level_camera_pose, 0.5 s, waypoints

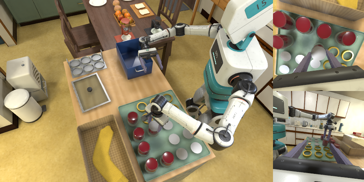R 118 884 800, 25 9 -96, -97 0 -25, 104. L 109 964 426, 0 100 0, -69 0 72, 65. Base. Camera 1068, 0 82 57, 100 0 0
R530721450525509404403500475104 L527741357500600500431500572065 B500500500

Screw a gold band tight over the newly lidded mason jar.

L528739357500600500431500572076 B500500499
